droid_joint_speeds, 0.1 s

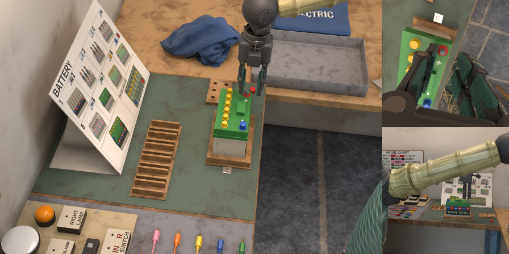R joints 135 63 50 121 -73 -82 -65, 606 -336 169, 0 0 -100, -91 -42 0, 32. Torso joints 604. Camera 124 715 1133, 38 -60 -70, -83 -55 2

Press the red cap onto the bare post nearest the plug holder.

[-0.07, 0.21, -0.14, -0.28, -0.18, 0.00, -0.43, 0.71, 0.000]
